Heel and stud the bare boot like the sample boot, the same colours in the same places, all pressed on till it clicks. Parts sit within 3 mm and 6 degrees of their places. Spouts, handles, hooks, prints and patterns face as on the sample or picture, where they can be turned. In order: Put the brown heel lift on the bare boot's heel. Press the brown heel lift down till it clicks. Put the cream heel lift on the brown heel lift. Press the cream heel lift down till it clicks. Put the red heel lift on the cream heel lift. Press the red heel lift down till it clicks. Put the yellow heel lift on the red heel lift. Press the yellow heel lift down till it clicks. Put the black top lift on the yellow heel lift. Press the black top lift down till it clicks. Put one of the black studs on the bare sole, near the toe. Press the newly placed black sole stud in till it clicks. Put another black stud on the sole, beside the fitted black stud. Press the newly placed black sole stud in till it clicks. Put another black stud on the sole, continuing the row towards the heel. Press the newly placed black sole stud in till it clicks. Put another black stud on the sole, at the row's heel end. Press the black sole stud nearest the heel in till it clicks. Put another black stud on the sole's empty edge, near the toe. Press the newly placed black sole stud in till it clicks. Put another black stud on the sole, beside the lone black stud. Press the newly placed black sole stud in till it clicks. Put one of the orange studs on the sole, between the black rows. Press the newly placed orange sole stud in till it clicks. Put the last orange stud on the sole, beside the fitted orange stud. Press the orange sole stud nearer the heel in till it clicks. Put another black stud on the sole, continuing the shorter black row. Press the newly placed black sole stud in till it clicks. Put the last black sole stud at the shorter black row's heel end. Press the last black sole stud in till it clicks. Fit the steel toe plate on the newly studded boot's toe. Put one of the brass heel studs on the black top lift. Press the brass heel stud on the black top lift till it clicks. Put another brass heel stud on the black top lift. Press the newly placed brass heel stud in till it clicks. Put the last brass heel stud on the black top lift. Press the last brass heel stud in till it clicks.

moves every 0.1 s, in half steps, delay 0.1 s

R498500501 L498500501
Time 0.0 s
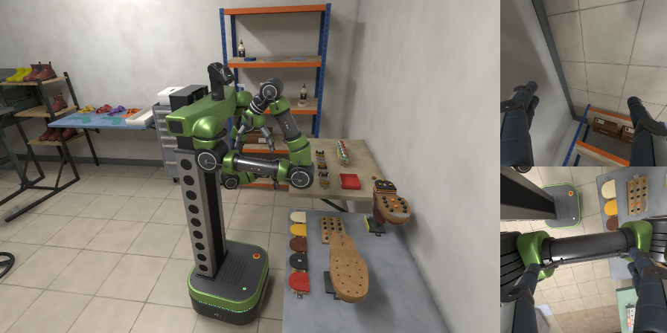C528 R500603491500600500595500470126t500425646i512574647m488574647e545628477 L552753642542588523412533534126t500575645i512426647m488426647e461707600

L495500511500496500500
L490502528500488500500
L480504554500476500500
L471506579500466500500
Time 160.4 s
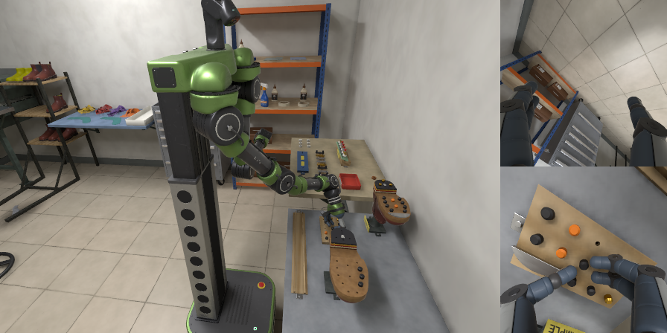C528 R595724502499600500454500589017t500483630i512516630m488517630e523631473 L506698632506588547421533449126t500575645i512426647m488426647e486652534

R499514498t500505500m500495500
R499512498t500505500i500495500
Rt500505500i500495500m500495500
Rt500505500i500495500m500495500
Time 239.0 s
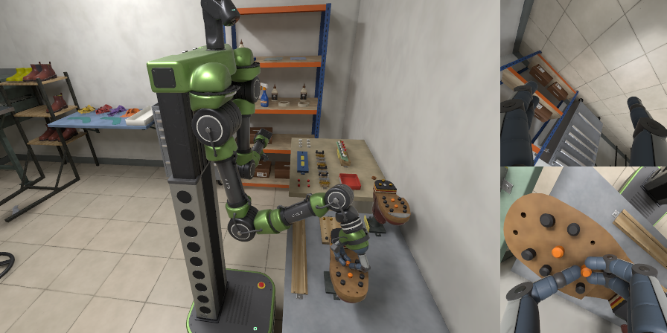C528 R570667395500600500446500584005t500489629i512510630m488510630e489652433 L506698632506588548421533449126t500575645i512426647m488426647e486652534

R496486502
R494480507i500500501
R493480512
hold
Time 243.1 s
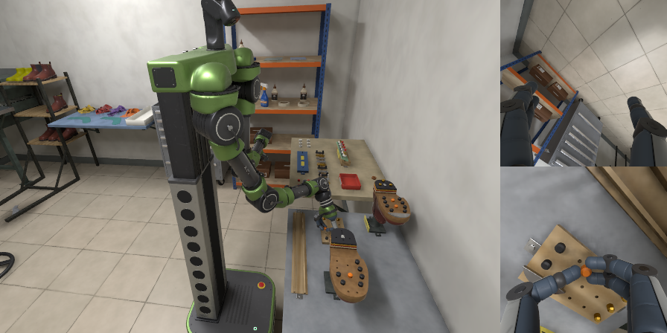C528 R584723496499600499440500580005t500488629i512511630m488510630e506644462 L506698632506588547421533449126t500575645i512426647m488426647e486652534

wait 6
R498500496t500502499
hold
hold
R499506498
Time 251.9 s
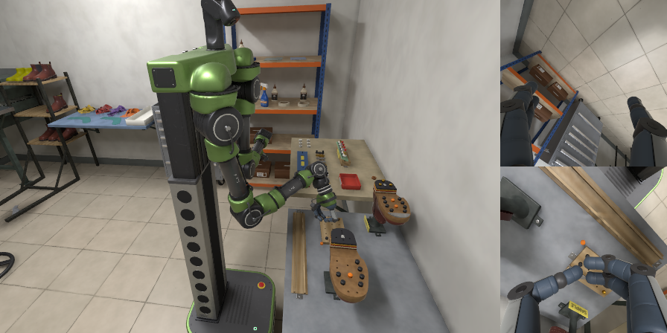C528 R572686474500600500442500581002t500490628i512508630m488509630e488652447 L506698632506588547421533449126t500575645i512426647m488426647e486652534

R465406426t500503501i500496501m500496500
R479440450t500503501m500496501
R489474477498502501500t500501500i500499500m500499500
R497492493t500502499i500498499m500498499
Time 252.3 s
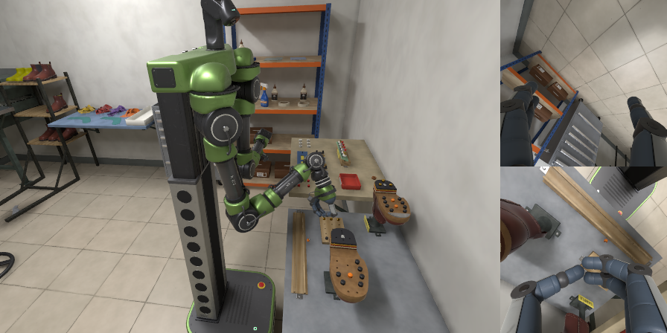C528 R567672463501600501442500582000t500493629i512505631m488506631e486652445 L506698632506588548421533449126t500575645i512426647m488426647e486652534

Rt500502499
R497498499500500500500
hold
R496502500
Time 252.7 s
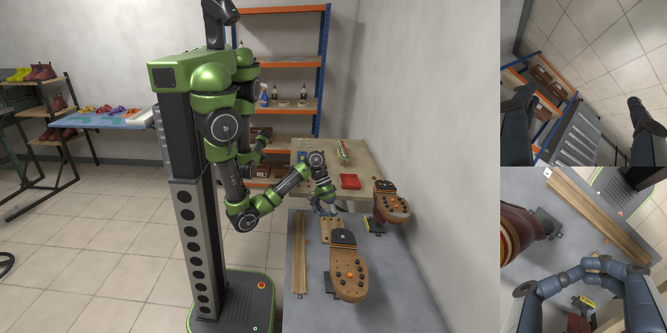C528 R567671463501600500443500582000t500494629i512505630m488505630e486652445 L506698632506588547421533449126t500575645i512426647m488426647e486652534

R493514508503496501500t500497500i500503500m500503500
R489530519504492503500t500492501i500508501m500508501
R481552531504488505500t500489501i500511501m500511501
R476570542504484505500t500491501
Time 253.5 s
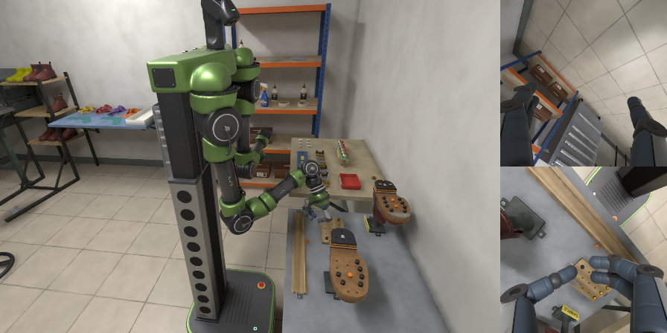C528 R562689474495600504432494573016t500483630i512516631m488516631e479653443 L506698632506588547421533449126t500575645i512426647m488426647e486652534

R466604563511476508500
R467600560511476508500
R469592552508478507500
R474582543507482506500
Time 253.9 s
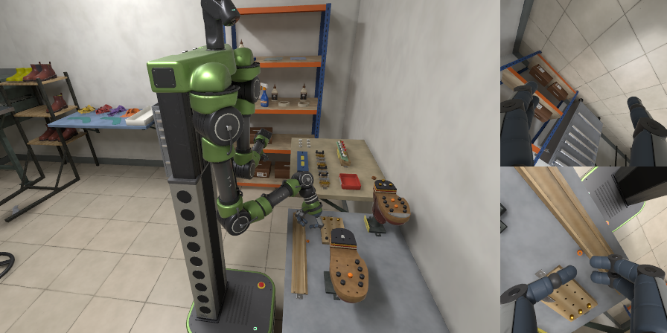C528 R556706484489599508423487562017t500483630i512516631m488516631e478653442 L506698632506588547421533449126t500575645i512426647m488426647e486652534

R481570531506488504500
R487558519504492503500
R494544510503496501500
R495532504
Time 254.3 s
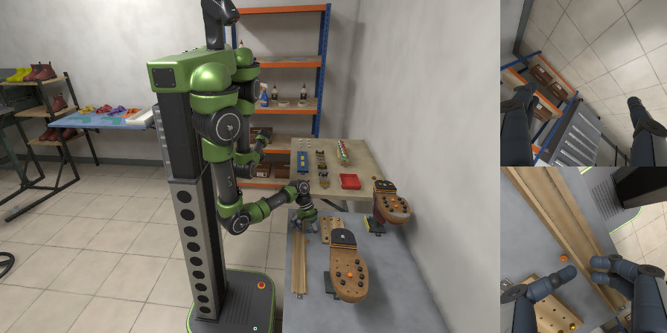C528 R553718490486599509419483556017t500482630i512516631m488516631e478653443 L506698632506588547421533449126t500575645i512426647m488426647e486652534

hold
hold
hold
hold
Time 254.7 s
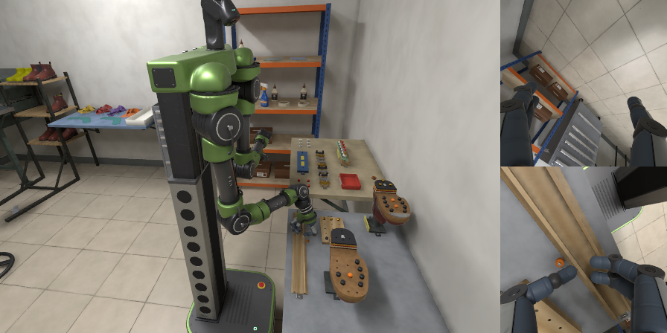C528 R553721490486599510419483556017t500482630i512516631m488516631e478653443 L506698632506588547421533449126t500575645i512426647m488426647e486652534

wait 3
R499508498
R499514498
R499520498
R499520498
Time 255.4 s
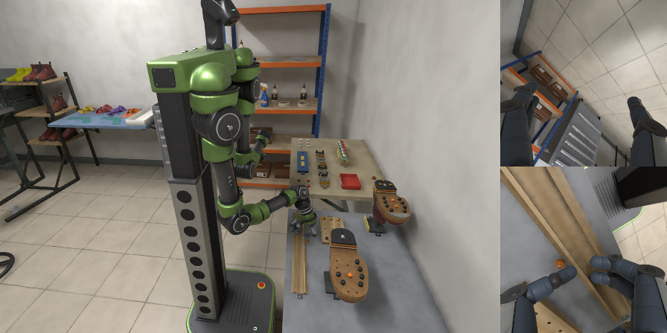C528 R553723490486598510419483556017t500482630i512516631m488516631e478653443 L506698632506588547421533449126t500575645i512426647m488426647e486652534

R503518496
R505514496
R506508495
R508502494
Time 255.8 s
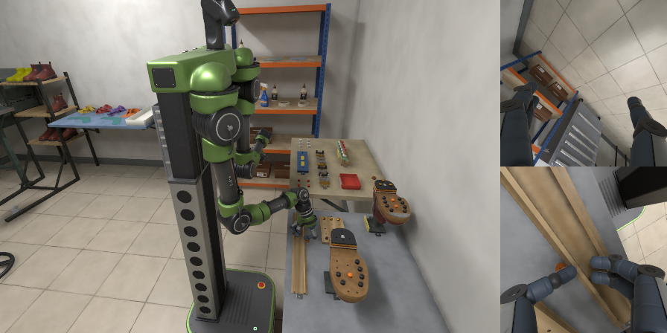C528 R554726490486598510419483556017t500482630i512516631m488516631e479653444 L506698632506588547421533449126t500575645i512426647m488426647e486652534

R507500492
R509498491
R507496492
R507496492
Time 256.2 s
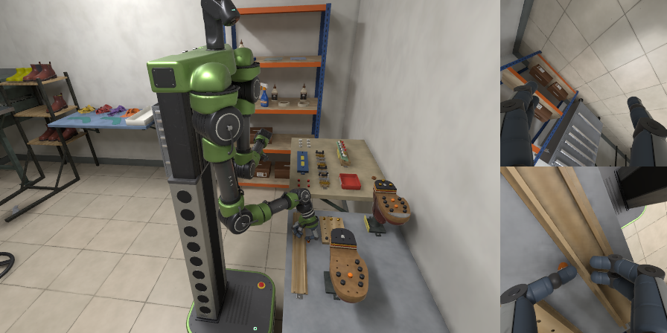C528 R556726488486599510419483556017t500483630i512516631m488516631e480653444 L506698632506588547421533449126t500575645i512426647m488426647e486652534

R507496492
R507496492
R509498491
R509498491
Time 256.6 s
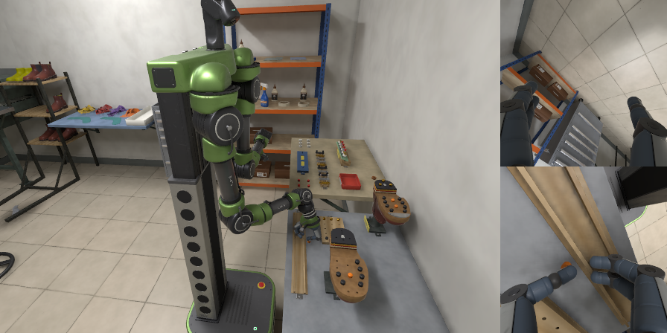C528 R557725487486599510419483556017t500483630i512516631m488516631e480653444 L506698632506588547421533449126t500575645i512426647m488426647e486652534

R507498492
R506500495
R506500495
R506500495
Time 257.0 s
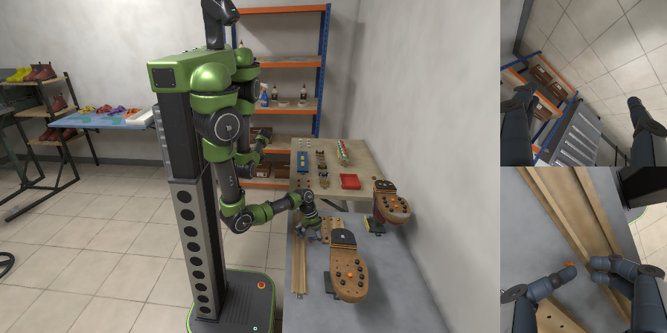C528 R559725486486599510419483556016t500483629i512516631m488516631e481653444 L506698632506588547421533449126t500575645i512426647m488426647e486652534

R506500493
R504502494
R503498496t500499501
R501494497t500498501
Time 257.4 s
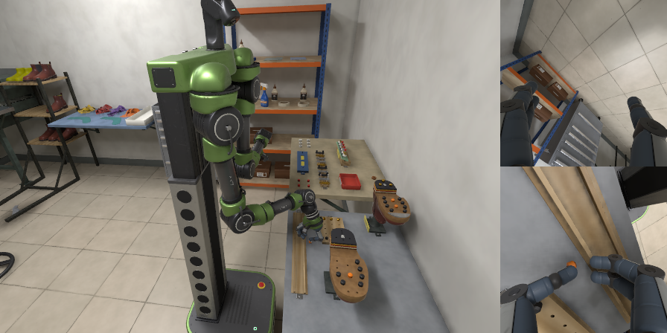C528 R560725486486599510419483556016t500483629i512516631m488516631e481653444 L506698632506588547421533449126t500575645i512426647m488426647e486652534

R499488498
R499480498t500499500
R499480498
R501484497t500501500
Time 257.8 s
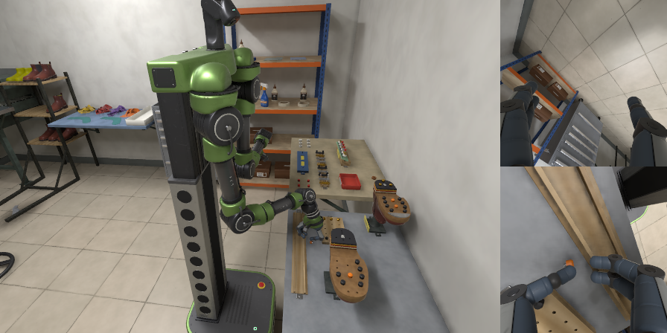C528 R560723486486599510419483556018t500482630i512516631m488516631e481653444 L506698632506588547421533449126t500575645i512426647m488426647e486652534

R501490497
hold
hold
hold
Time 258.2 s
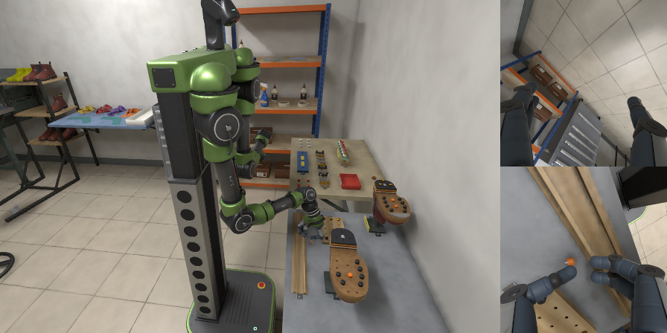C528 R560722485486599510419483556017t500483630i512516631m488516631e481653444 L506698632506588547421533449126t500575645i512426647m488426647e486652534

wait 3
R494506501500492500500
R490514502500486500500
R490518502
R494516501
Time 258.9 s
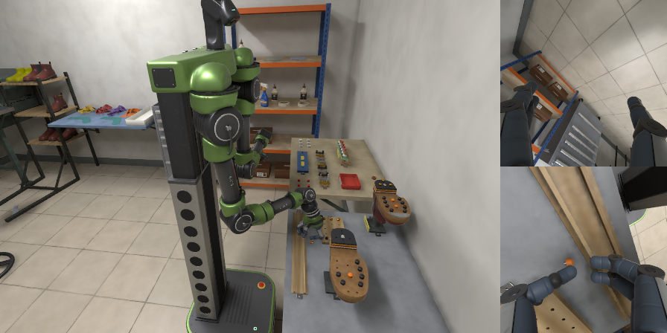C528 R559723486485598509416483551017t500483630i512516631m488516631e481653444 L506698632506588547421533449126t500575645i512426647m488426647e486652534

R497512499
R497510499
R501506497
R505502496
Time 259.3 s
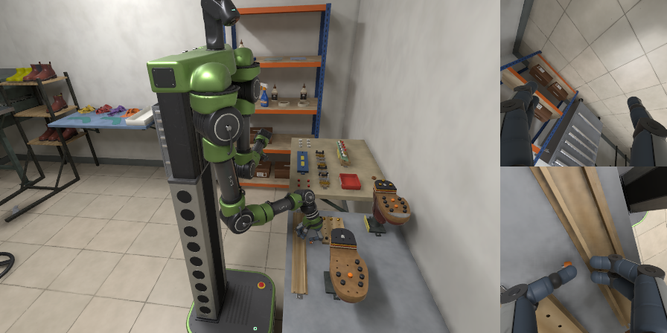C528 R559725486485598509415483550017t500483630i512516631m488516631e481653444 L506698632506588547421533449126t500575645i512426647m488426647e486652534

R508500494
R508500494t500499500
R508500494
R508500494
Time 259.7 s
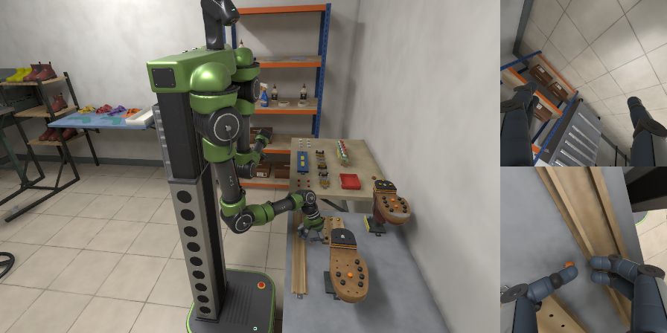C528 R561725485485599509415483551015t500484629i512516631m488516631e482653444 L506698632506588547421533449126t500575645i512426647m488426647e486652534

R507500492
R506500493t500497501
R506502493
R506502495
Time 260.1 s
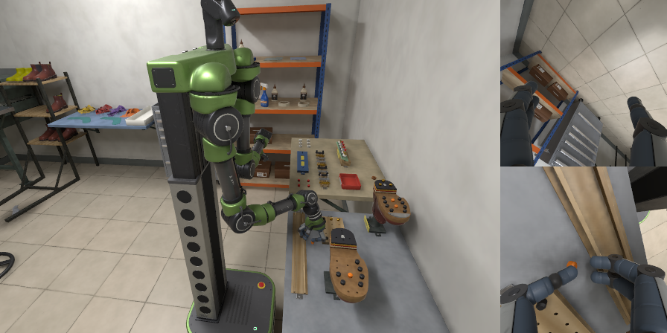C528 R562725484485599509415483551016t500483629i512516631m488516631e482653444 L506698632506588547421533449126t500575645i512426647m488426647e486652534

R508502494t500497502
R507502492
R507502492
R506504493t500496503
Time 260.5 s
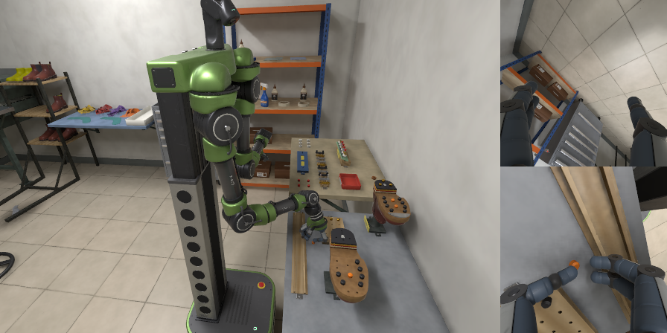C528 R564725483486599509415483551016t500483629i512516631m488516631e483653445 L506698632506588547421533449126t500575645i512426647m488426647e486652534

R506504493
R504502494t500498502
R505494496t500501500
R501488497t500502499
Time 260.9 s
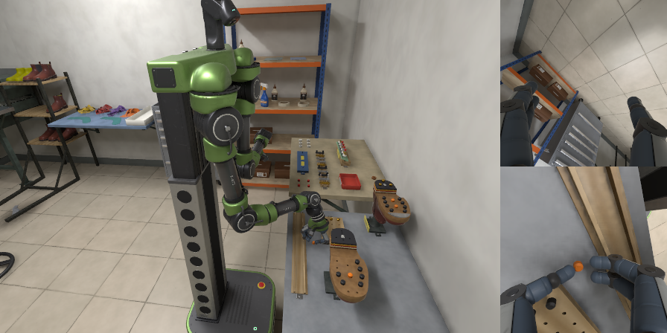C528 R565725482485598509415483551019t500480631i512516631m488516631e484653445 L506698632506588547421533449126t500575645i512426647m488426647e486652534

R499482498
R499478498t500502499
R499482498t500501499
hold
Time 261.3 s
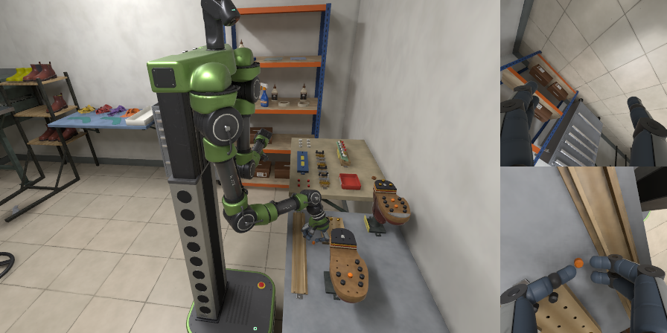C528 R565723482485599509415483551017t500482630i512516631m488516631e484653445 L506698632506588547421533449126t500575645i512426647m488426647e486652534

hold
hold
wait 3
R501500497496512497500
R503502496494526492500
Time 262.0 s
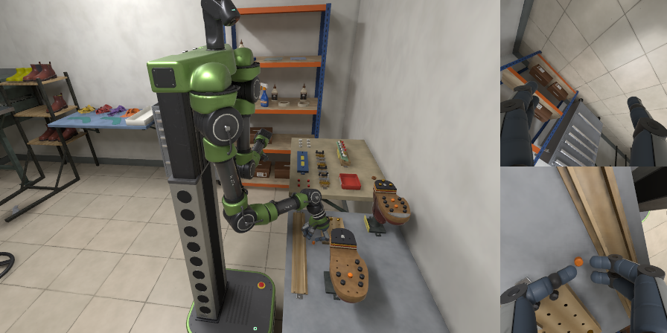C528 R565722482485599509416483552017t500482629i512516631m488516631e484653445 L506698632506588547421533449126t500575645i512426647m488426647e486652534

R503504496490536489500
R502506495490540489500
R500506496489540490500
R501508497489540490500
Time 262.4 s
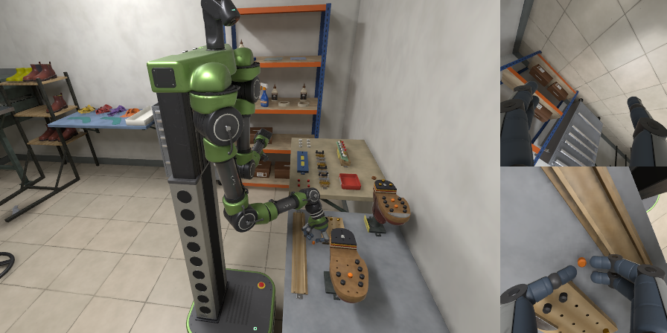C528 R566723481493600506428491569017t500482629i512516631m488516631e485652446 L506698632506588547421533449126t500575645i512426647m488426647e486652534

R499508498488540488500
R499508498490538489500
R499506498494528492500
hold
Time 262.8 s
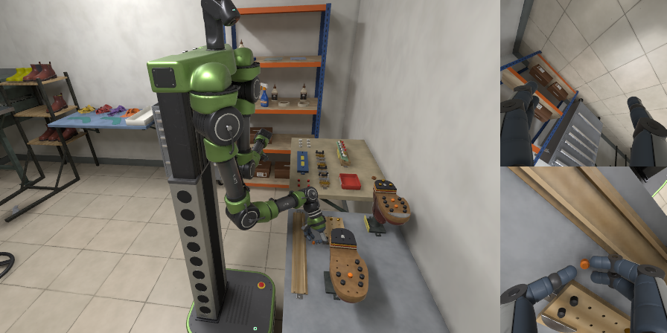C528 R567724481499600501443499582017t500482629i512516631m488516631e486652448 L506698632506588547421533449126t500575645i512426647m488426647e486652534

hold
R497498499
R497498499
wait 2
R497506499
R497514499
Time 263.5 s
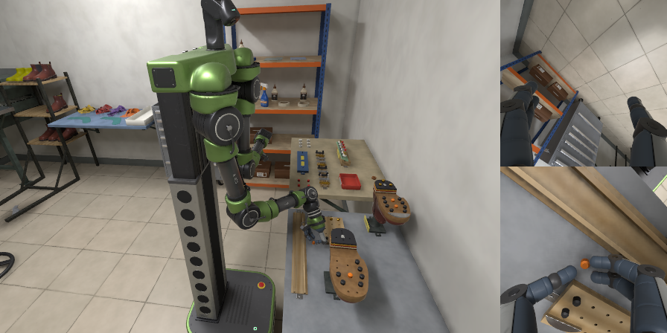C528 R567725481500600500446500584017t500482629i512516631m488516631e487652448 L506698632506588547421533449126t500575645i512426647m488426647e486652534

R498518501
R500518500
R499514498
R497510499
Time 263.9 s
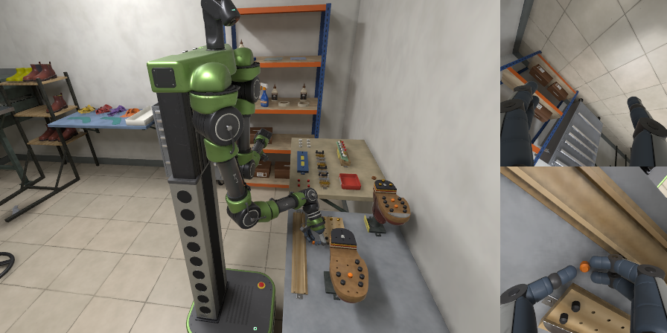C528 R567728481500600500446500584017t500482629i512516631m488516631e488652449 L506698632506588547421533449126t500575645i512426647m488426647e486652534

hold
R497502499
hold
Rt500504500i500496500m500495500
